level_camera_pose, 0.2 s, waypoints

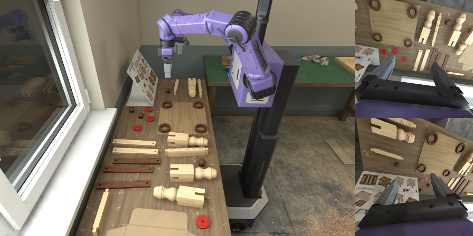R -5 551 1493, -3 98 -20, 41 -17 -90, 84. L -45 477 1035, 0 100 0, -2 0 -100, 94. Base. Camera 897, 0 60 80, 100 0 0
R499638623497598480541483410084 L489619509500600500498500400094 B500500500

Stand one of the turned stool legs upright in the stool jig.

R505650629498596471562479425075
